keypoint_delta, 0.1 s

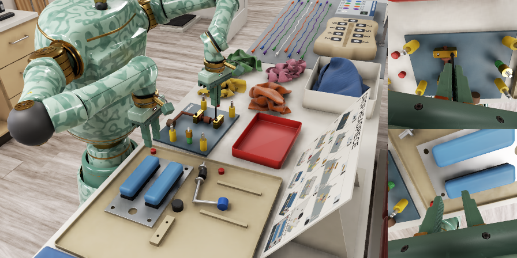R -153 606 830, 1 100 0, -49 1 -87, 30. L 37 619 1043, -1 100 1, -71 0 -70, 4. Base. Camera 737, -3 57 82, 100 6 0

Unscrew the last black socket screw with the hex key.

L501503500502499503496499496 B500500500
